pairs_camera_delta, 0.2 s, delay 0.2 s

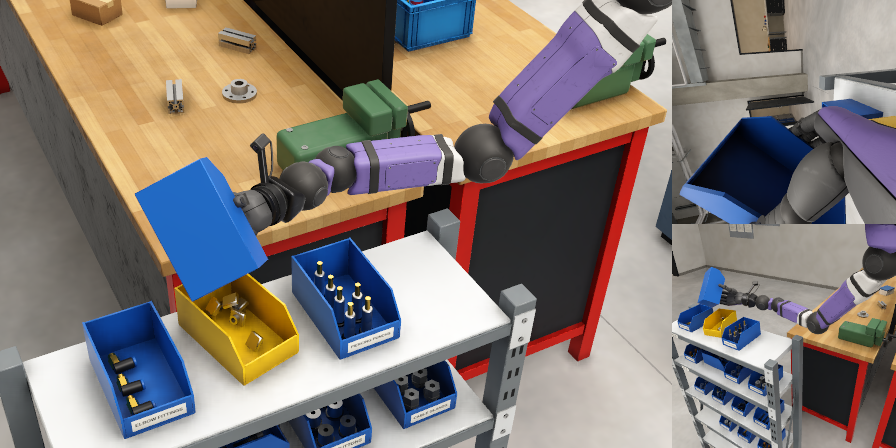R -181 -3 1322, -12 8 -99, -87 47 14, 93, tips 15 -10 122, 21 105 118, 4 100 123, -13 104 119, -28 103 97. Base. Camera 2246, 2 -78 -62

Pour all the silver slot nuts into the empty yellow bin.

position x=+1 y=-4 z=+5 rotation rx=-4.3 ry=-0.9 rz=+0.2 grip=-11 thumb thumb_x=+0 thumb_y=+30 thumb_z=+0 index index_x=-1 index_y=-27 index_z=+5 middle middle_x=+1 middle_y=-12 middle_z=+1 ring ring_x=+0 ring_y=-7 ring_z=+2 little little_x=+0 little_y=+0 little_z=+0
